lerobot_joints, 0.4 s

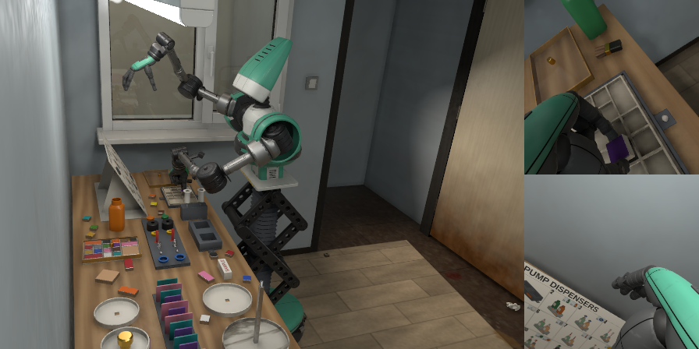R joints 108 44 -56 93 74 -108 42, 501 -202 522, 0 0 -100, 100 -1 0, 96, tips 15 -12 123, 21 106 124, 4 106 125, -13 107 122, -28 104 102. L joints 61 0 -85 85 66 -65 -5, 307 -199 45, -13 17 -98, -3 98 18, 13, tips 16 -26 124, 16 -64 126, 6 -45 63, -10 -42 56, -22 -42 51. Torso joints 299. Base. Camera 701 1792 933, -34 -87 -36, -94 33 9
{"right_j1.pos": 108.3, "right_j2.pos": 43.6, "right_j3.pos": -56.4, "right_j4.pos": 92.7, "right_j5.pos": 73.6, "right_j6.pos": -107.8, "right_j7.pos": 42.0, "right_grip.pos": 100, "right_thumb_x.pos": 14.9, "right_thumb_y.pos": -12.1, "right_thumb_z.pos": 123.1, "right_index_x.pos": 21.1, "right_index_y.pos": 105.7, "right_index_z.pos": 124.2, "right_middle_x.pos": 4.0, "right_middle_y.pos": 106.3, "right_middle_z.pos": 125.3, "right_ring_x.pos": -12.5, "right_ring_y.pos": 106.7, "right_ring_z.pos": 121.6, "right_little_x.pos": -28.2, "right_little_y.pos": 104.4, "right_little_z.pos": 102.2, "left_j1.pos": 61.1, "left_j2.pos": 0.3, "left_j3.pos": -85.2, "left_j4.pos": 84.7, "left_j5.pos": 65.9, "left_j6.pos": -64.9, "left_j7.pos": -5.0, "left_grip.pos": 14, "left_thumb_x.pos": 15.9, "left_thumb_y.pos": -25.9, "left_thumb_z.pos": 124.1, "left_index_x.pos": 16.0, "left_index_y.pos": -63.8, "left_index_z.pos": 125.5, "left_middle_x.pos": 6.3, "left_middle_y.pos": -44.9, "left_middle_z.pos": 63.2, "left_ring_x.pos": -10.5, "left_ring_y.pos": -42.2, "left_ring_z.pos": 55.9, "left_little_x.pos": -22.0, "left_little_y.pos": -41.8, "left_little_z.pos": 50.5, "t1.pos": 298.7, "forward.pos": 0.0, "left.pos": 0.0, "turn_left.pos": 0.0}

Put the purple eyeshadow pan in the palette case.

{"right_j1.pos": 108.3, "right_j2.pos": 43.6, "right_j3.pos": -56.4, "right_j4.pos": 92.7, "right_j5.pos": 73.6, "right_j6.pos": -107.9, "right_j7.pos": 42.1, "right_grip.pos": 100, "right_thumb_x.pos": 14.9, "right_thumb_y.pos": -12.0, "right_thumb_z.pos": 123.1, "right_index_x.pos": 21.1, "right_index_y.pos": 105.6, "right_index_z.pos": 124.3, "right_middle_x.pos": 3.9, "right_middle_y.pos": 106.3, "right_middle_z.pos": 125.3, "right_ring_x.pos": -12.6, "right_ring_y.pos": 106.7, "right_ring_z.pos": 121.6, "right_little_x.pos": -28.2, "right_little_y.pos": 104.3, "right_little_z.pos": 102.2, "left_j1.pos": 60.5, "left_j2.pos": 0.2, "left_j3.pos": -85.6, "left_j4.pos": 83.8, "left_j5.pos": 65.4, "left_j6.pos": -64.0, "left_j7.pos": -5.5, "left_grip.pos": 0, "left_thumb_x.pos": 17.1, "left_thumb_y.pos": -37.7, "left_thumb_z.pos": 121.2, "left_index_x.pos": 17.4, "left_index_y.pos": -52.5, "left_index_z.pos": 122.3, "left_middle_x.pos": 6.3, "left_middle_y.pos": -44.9, "left_middle_z.pos": 63.1, "left_ring_x.pos": -10.7, "left_ring_y.pos": -42.5, "left_ring_z.pos": 55.7, "left_little_x.pos": -21.6, "left_little_y.pos": -41.8, "left_little_z.pos": 50.4, "t1.pos": 298.7, "forward.pos": 0.0, "left.pos": 0.0, "turn_left.pos": 0.0}
